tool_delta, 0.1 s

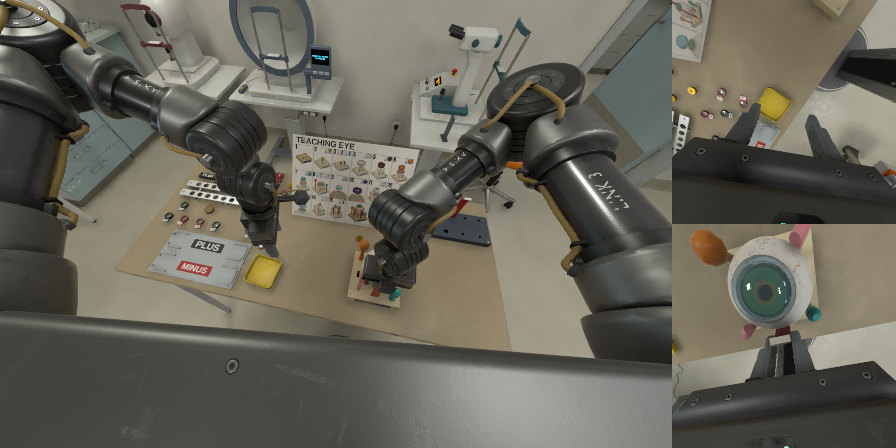R 118 576 188, 0 100 4, 98 0 -21, 22. L -151 486 269, 0 100 -1, 7 -1 -100, 63. Base. Camera 1584, 0 84 54, 100 0 0

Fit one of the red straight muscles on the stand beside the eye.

R501500502500500500492 L500500500500500500501
